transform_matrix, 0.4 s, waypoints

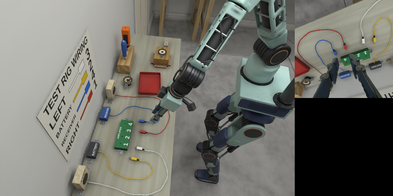R 424 341 154, 38 4 -93, -8 100 1, 32. Camera 310 846 902, 18 -60 -78, -95 -31 2
matrix: -0.922 -0.083 0.377 0.424 -0.072 0.997 0.043 0.341 -0.380 0.013 -0.925 0.154; gripper: 0.032

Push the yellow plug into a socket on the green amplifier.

matrix: -0.828 -0.120 0.548 0.438 -0.099 0.993 0.067 0.481 -0.552 0.001 -0.834 0.070
